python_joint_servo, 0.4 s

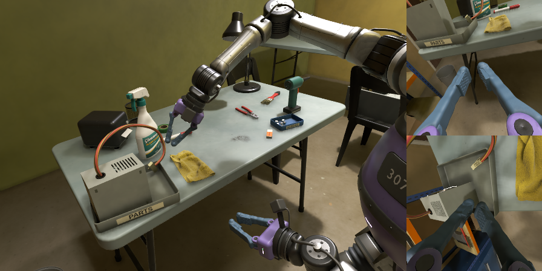R joints 117 46 -135 93 -99 34 150, 641 -312 159, 59 10 -80, -81 14 -57, 4. L joints 38 24 -80 98 -30 -23 -104, 487 -80 30, 63 -75 -21, -77 -64 0, 14. Torso joints 163. Camera 582 389 548, -5 -88 -48, -99 9 -7
right.servo_j([2.042, 0.806, -2.364, 1.627, -1.719, 0.596, 2.620])
right.gripper.move(0.004)
left.servo_j([0.670, 0.412, -1.391, 1.707, -0.528, -0.400, -1.819])
left.gripper.move(0.014)
torso.move(0.163)

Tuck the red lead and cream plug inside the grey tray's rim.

right.servo_j([1.929, 0.939, -2.231, 1.689, -2.027, 0.699, 2.591])
right.gripper.move(0.007)
left.servo_j([0.673, 0.411, -1.393, 1.708, -0.525, -0.403, -1.820])
